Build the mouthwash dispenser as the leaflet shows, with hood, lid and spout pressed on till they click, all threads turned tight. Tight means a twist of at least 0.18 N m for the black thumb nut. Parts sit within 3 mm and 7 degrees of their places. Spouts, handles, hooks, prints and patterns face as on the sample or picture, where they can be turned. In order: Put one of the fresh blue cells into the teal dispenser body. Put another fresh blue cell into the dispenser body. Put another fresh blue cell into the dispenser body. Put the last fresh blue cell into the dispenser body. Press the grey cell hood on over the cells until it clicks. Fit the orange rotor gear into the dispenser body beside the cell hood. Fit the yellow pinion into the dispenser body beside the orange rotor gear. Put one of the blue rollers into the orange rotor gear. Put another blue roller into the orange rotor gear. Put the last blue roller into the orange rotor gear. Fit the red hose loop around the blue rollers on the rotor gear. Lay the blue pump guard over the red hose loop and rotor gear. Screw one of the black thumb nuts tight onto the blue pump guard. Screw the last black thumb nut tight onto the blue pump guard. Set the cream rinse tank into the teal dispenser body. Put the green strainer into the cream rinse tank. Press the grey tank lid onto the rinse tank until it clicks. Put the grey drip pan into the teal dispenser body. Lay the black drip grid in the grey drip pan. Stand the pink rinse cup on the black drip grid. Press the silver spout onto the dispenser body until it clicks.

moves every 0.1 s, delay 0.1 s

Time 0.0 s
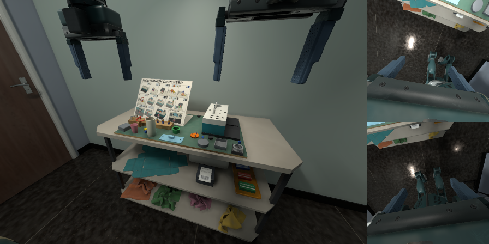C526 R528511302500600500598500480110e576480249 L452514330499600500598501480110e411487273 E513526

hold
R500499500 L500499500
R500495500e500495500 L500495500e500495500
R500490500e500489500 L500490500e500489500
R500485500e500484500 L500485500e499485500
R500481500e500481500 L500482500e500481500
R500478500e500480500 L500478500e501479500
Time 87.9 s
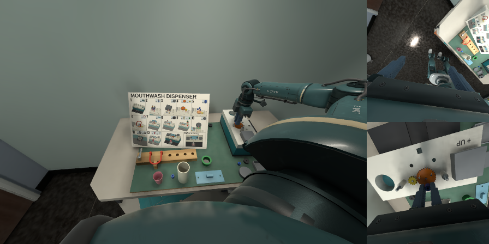C542 R574622380500600500504500400014e604545315 L391507260500600499581501559110e406481192 E465542

hold
R500502500
hold
hold
R500500500500500500510
R500500500500500500509
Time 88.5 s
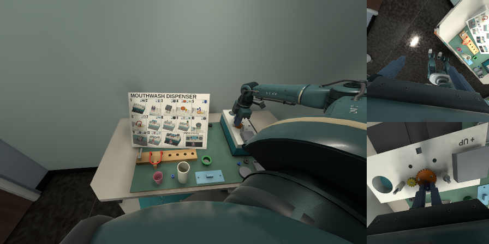C542 R574624380500600501504501400015e604545315 L391507260500600499581501559110e406481192 E465542

hold
hold
R500498500
R498488498500498500500
R494479495500496500500
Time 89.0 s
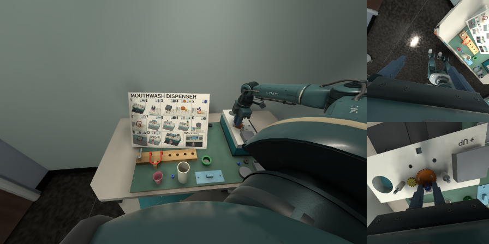C542 R574622379500600501505501400023e605544314 L391507260500600499581501559110e406481192 E465542

R489484488500490498500
R484495480500485497500
R483500477500483497500
R485500477501482497500
R488500477501482497500
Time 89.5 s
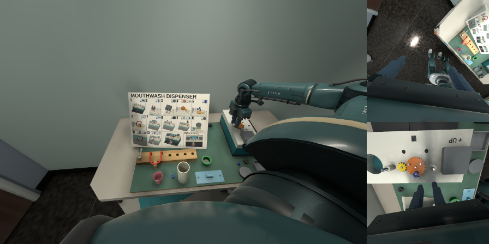C542 R567618370504600502528501404023e607543311 L391507260500600499581501559110e406481192 E465542

R491501477501482497500e507499491
R493502477501482498500e508498489
R496503477501483498500e507496488
R499504476501483498500e507495487
R501504476501482497500e508496486
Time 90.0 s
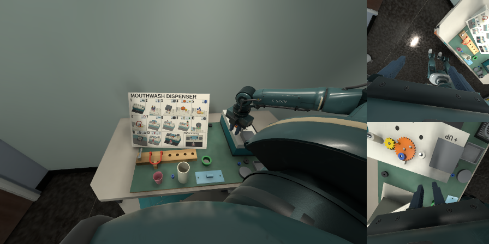C542 R563619356508599508562501421023e612540304 L391507260500600499581501559110e406481192 E465542

R502504477502482497500
R504505477502483498500
R507506476502483498500
R508507477502482498500
R512515477502483499500
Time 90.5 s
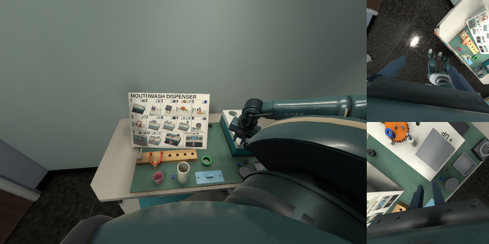C542 R567623343509598515585500447023e616536294 L391507260500600499581501559110e406481192 E465542

R515525479502485499500
R513537484502489499500
R509544489501492499500
R506542493500495500500
R504534495500497500500e495511516
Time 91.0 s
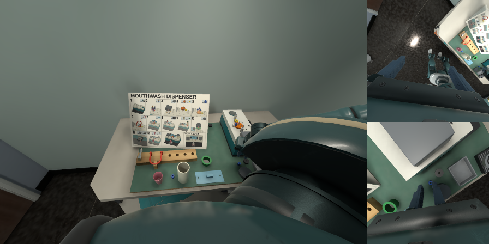C542 R572640336507598519593500464023e616535294 L391507260500600499581501559110e406481192 E465542

R502519497e497508509
R500505500e499503503
hold
hold
R500508500
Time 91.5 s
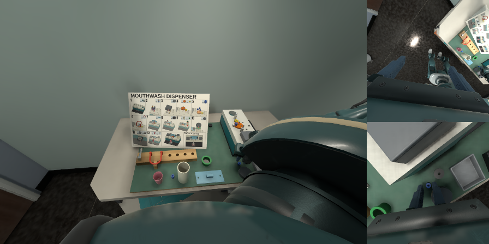C542 R573647335507598520594500466023e614538299 L391507260500600499581501559110e406481192 E465542

R500515501
R500515501
R500512500
hold
R500501500
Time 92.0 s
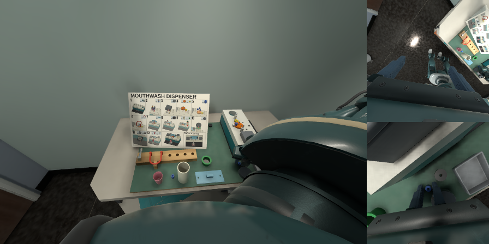C542 R573654335507598519594500466023e612541304 L391507260500600499581501559110e406481192 E465542

hold
hold
R501500500500500500477
hold
hold
hold
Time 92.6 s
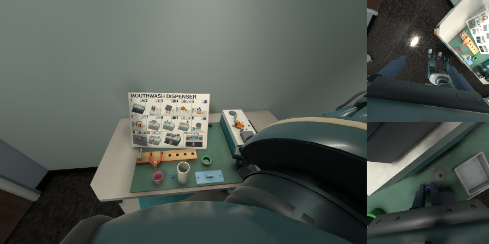C542 R573654335507598520594500466013e612541304 L391507260500600499581501559110e406481192 E465542

hold
hold
R499493500
R499480501
R498466503501502500500
R496456505500505500500e510487474
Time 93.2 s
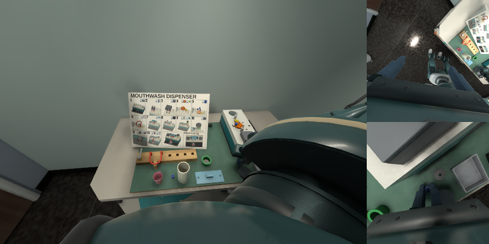C542 R573647335507598520594500465013e613539301 L391507260500600499581501559110e406481192 E465542

R494452508500507500500e509489475
R493452511500509500500e506494481
R493458515500512500500e502500492
R493470518499516500500
R493481520499518500500
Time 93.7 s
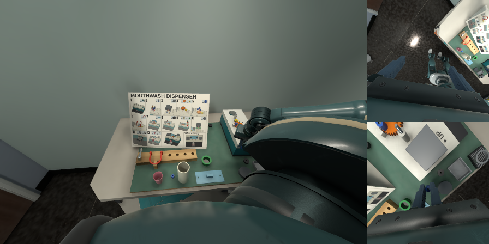C542 R569621342511598518584500446013e617535291 L391507260500600499581501559110e406481192 E465542

R492487521500518500500
R493490521501518500500
R495491521500518500500
R496492520500518500500
R497493520500518500500
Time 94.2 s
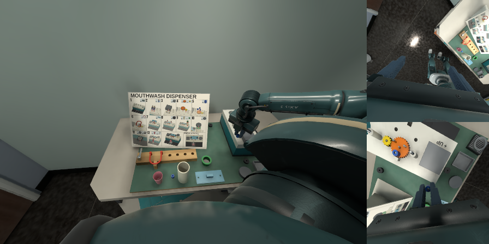C542 R566616352515598513563500423013e614538299 L391507260500600499581501559110e406481192 E465542

R500493519501518500500
R503494518501518500500
R506495517500518500500
R508495517500518500500
R510495517500518499500
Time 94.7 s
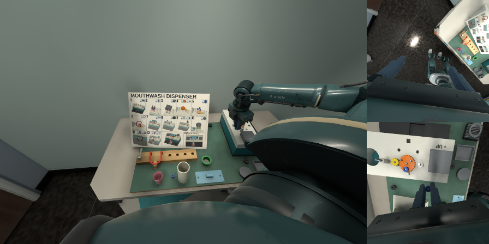C542 R568612364519598506529501404013e609541308 L391507260500600499581501559110e406481192 E465542

R513497516500517499500
R516499515500518500500
R517502515501518500500
R519503515501518500500
R519504514500517500500
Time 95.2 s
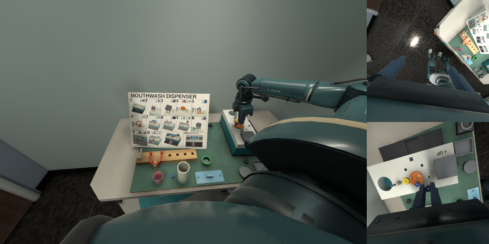C542 R576612372520598499495501400013e607543311 L391507260500600499581501559110e406481192 E465542

R516509512500515500500
R512518509500510500500
R507518505500506500500
hold
hold
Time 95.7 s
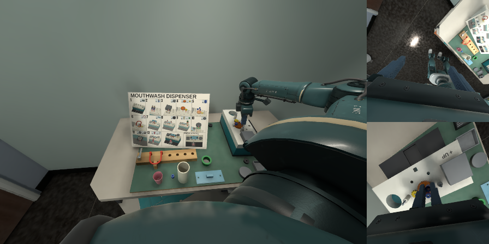C542 R581618376519598495477500403013e604544314 L391507260500600499581501559110e406481192 E465542

hold
R500500500
R500501500
R500503500
R500505500
R500506500500500499500
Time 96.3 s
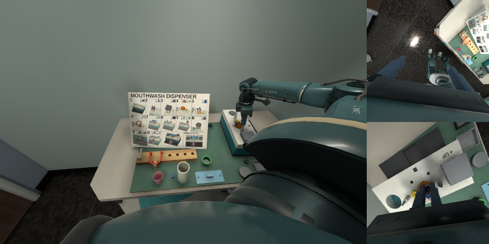C542 R581619376519598496478500403013e604545315 L391507260500600499581501559110e406481192 E465542

R500507500
R500509500
R500509500
R500505500
hold
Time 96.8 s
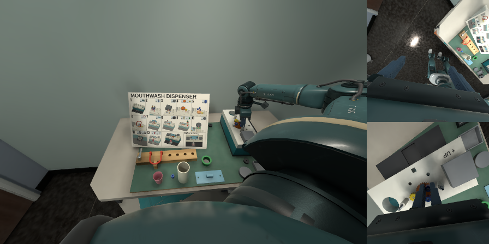C542 R581623376520598495478500403013e603545316 L391507260500600499581501559110e406481192 E465542

hold
R500501500500500500510
R500501500500500500509
hold
hold
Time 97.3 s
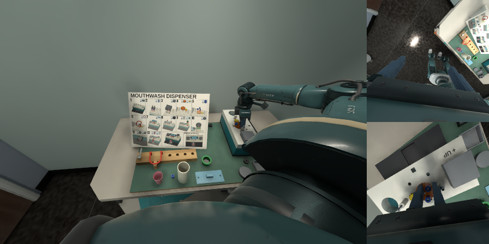C542 R581624376520598496478500403022e603545316 L391507260500600499581501559110e406481192 E465542

R500492500
R500479500
R495473499500496501500
R485476498500490502500
R477484497500486502500
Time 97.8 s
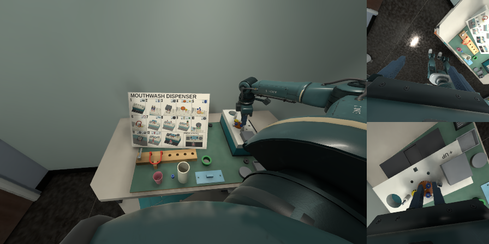C542 R580615376519598497482500402022e605544314 L391507260500600499581501559110e406481192 E465542

R474493497500483502500
R472499496500482503500
R472502495500482503500
R472504494499482503500
R473506493499482503500
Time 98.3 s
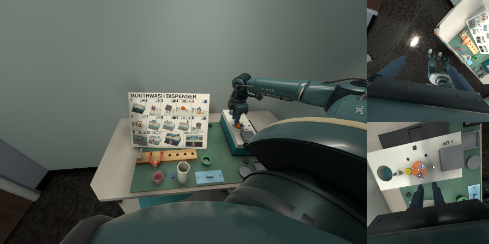C542 R565612373515599503515500401022e604544315 L391507260500600499581501559110e406481192 E465542

R473507492499481503500
R474507492499482503500
R474506492499482503500
R474506491499482503500
R474507490498482502500
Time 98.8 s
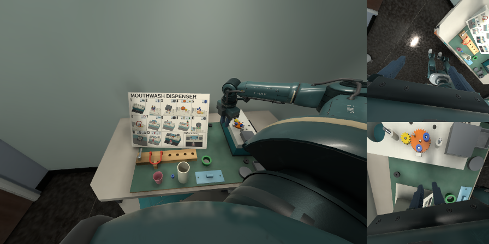C542 R550616369508600505549500413022e601546318 L391507260500600499581501559110e406481192 E465542

R475507490498481502500
R475507490498481503500e493501508
R476507489498482502500e492501509
R476507488498482502500e491502509
R476508488498482502500
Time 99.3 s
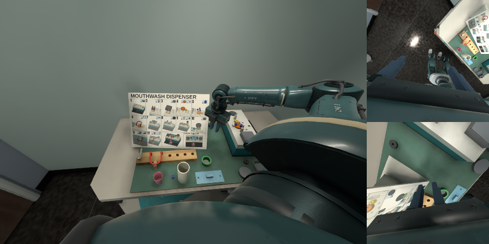C542 R536620362503600503577500436022e597548323 L391507260500600499581501559110e406481192 E465542

R477508487497482502500
R477508486497482502500
R477507486498482501500
R477508485498482501500
R478509484497482501500
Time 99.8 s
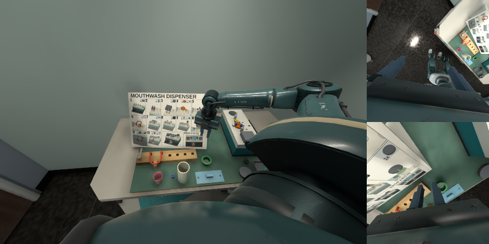C542 R523624354500600499594500466022e590551328 L391507260500600499581501559110e406481192 E465542

R479509484497482501500
R480508484497481501500
R480508484497481500500
R480509483497482500500
R480510482497482500500
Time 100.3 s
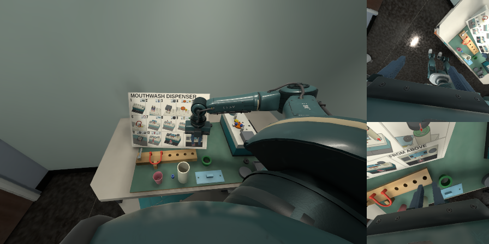C542 R512629345500600494600500502022e582555332 L391507260500600499581501559110e406481192 E465542

R481510481497482500500
R481509481497482500500
R482509481497482499500
R483509481498482499500e477506508
R483510480498482499500e477504508
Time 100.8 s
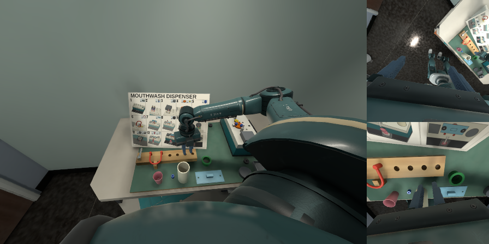C542 R502635334505599489593499536022e570560337 L391507260500600499581501559110e406481192 E465542

R482510479497481499500e475507507
R483510479497481499500
R484510478498482498500
R484510479498482498500
R483510478498482499500
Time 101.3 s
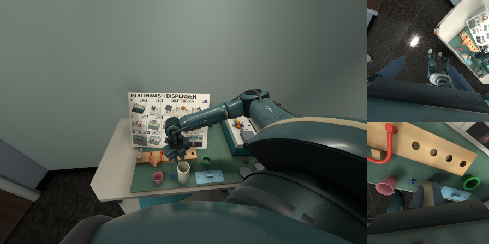C542 R493640324511599488577499564022e559563339 L391507260500600499581501559110e406481192 E465542

R486512481498484499500
R489515486498488499500
R493513491499493499500
R497506496500497500500
hold
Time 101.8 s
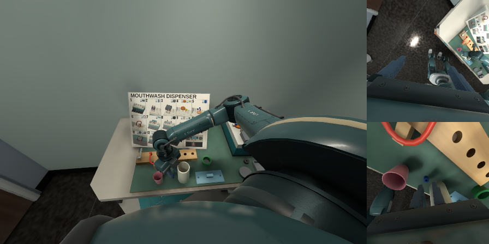C542 R487647314517598488557500582022e547569339 L391507260500600499581501559110e406481192 E465542

hold
hold
R500508501
R500515501
R500516500
